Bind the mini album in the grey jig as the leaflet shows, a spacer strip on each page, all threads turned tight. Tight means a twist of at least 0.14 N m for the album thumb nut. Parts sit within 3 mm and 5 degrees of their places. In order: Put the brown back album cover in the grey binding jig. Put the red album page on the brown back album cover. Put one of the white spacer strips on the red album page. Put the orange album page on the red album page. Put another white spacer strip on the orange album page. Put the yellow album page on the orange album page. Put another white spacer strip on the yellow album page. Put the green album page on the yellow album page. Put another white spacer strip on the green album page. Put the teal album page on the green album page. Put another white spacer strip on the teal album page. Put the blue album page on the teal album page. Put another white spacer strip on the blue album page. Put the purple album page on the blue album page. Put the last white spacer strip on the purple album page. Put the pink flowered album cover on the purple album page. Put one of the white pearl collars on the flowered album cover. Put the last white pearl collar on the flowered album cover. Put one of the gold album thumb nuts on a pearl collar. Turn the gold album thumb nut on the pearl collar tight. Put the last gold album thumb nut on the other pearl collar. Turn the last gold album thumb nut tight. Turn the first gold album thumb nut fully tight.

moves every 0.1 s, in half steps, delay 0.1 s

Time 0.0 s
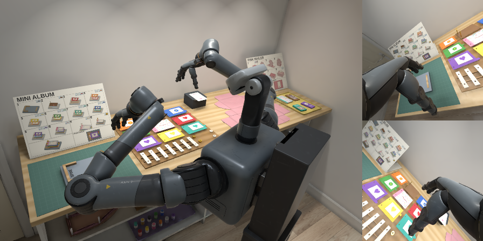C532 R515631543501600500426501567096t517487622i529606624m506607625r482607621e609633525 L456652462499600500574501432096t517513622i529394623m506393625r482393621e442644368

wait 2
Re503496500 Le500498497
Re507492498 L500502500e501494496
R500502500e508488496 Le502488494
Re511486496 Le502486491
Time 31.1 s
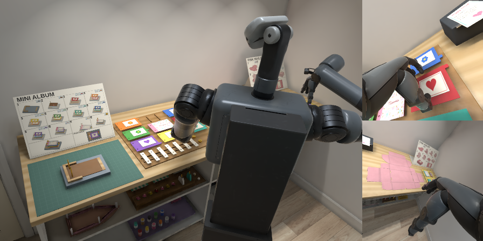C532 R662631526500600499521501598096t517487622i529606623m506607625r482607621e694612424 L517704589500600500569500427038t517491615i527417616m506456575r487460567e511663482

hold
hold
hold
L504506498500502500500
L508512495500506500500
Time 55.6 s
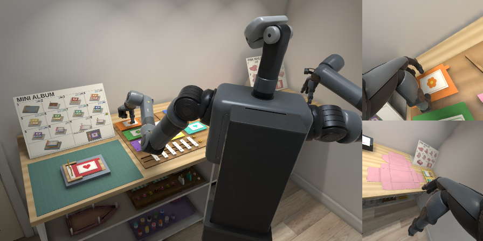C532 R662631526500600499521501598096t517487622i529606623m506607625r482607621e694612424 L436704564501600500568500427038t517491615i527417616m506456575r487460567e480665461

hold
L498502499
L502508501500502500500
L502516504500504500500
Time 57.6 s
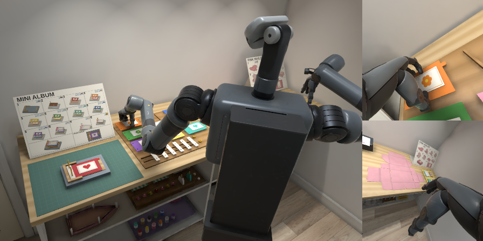C532 R662631525500600499521501598096t517487622i529606623m506607625r482607621e694612424 L436710565500600500566500425030t517485609i527421609m506456570r487460562e481666461

L503486495
L506470487
L512452477t501495500i499506499m500500499r500499498
L523442460
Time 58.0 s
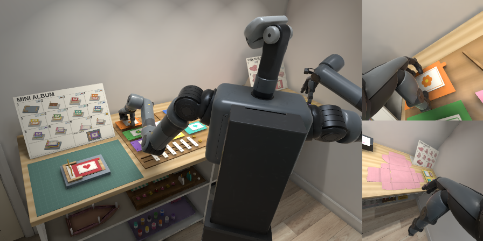C532 R661631526500600499521501598096t517487622i529606623m506607625r482607621e694612424 L437707564500600500566500425030t517485609i527421609m506456568r487459561e481666459

L533434443t501493499i499507498m500500497r500500497
L542444429
L546464418499502502500r500499498
L552482410m500499498
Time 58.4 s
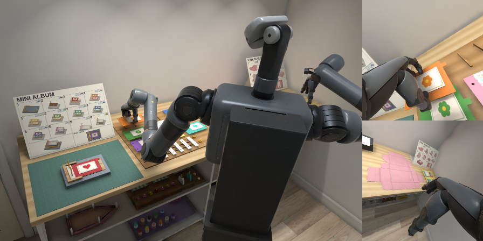C532 R662631525500600499521501598096t517487622i529606623m506607625r482607621e694612424 L443695552500600501567500425030t517486609i527422609m506456565r487459558e482669449

L553492408
L542498406e526506410
L524500404e520496407
L494500404
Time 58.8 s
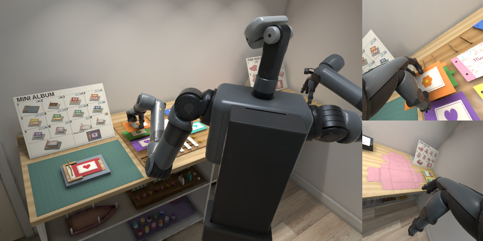C532 R662631525500600499521501598096t517487622i529606623m506607625r482607621e694612424 L454692533499600501566501425031t517486609i527422609m506455564r486457557e488672430

L458500412
L437500420498502499500
L426500426
L422498428
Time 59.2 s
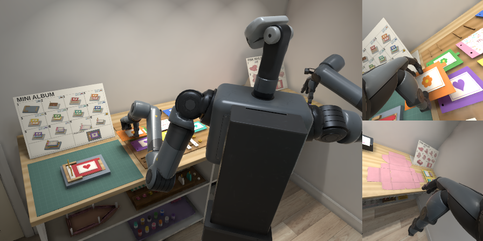C532 R662631525500600499521501598096t517487622i529606623m506607625r482607621e694612424 L447692513500600500566500425031t517486609i527422609m506455564r486457557e491669412

L424498429
L423498426
L425498427
L422498428499500502500
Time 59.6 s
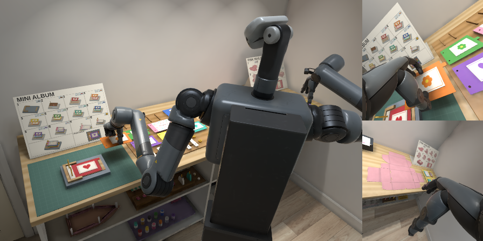C532 R662631525500600499521501598096t517487622i529606623m506607625r482607621e694612424 L430692497500600500566500425031t517486609i527422609m506455564r486457557e489663402

L422498428
L424498429e480464464
L424498429500502500500e480464468
L430496435e482470477
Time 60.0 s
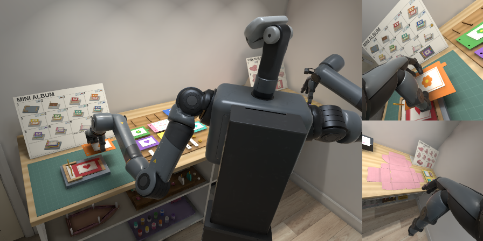C532 R662631525500600499521501598096t517487622i529606623m506607625r482607621e694612424 L414693481500600500566500425031t517486609i527422609m506455564r486457557e485656394

L442498445502500501500
L455498458
L470500469
L482500484
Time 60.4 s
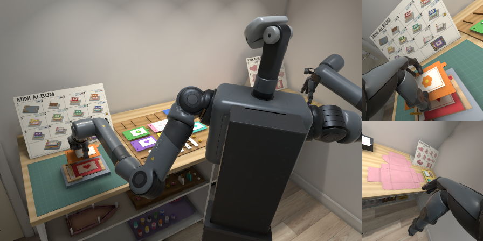C532 R661631525500600499521501598096t517487622i529606623m506607625r482607621e694612424 L400692469500600500565500424031t517486609i527422609m506455564r486457557e482651390

L493500493
hold
hold
hold
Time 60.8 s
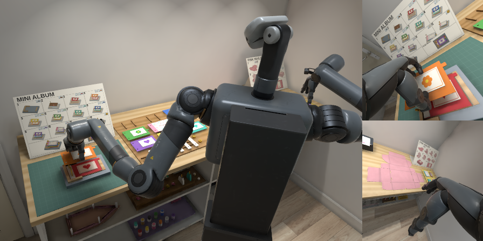C532 R662631525500600499521501598096t517487622i529606623m506607625r482607621e694612424 L398692466500600500565500424031t517486609i527422609m506455564r486457557e481650389

L507502497499500497500t502493499i499506499r500500499
L514506492500500496500
L521510489500500496500
L525512487500500496500
L516512489
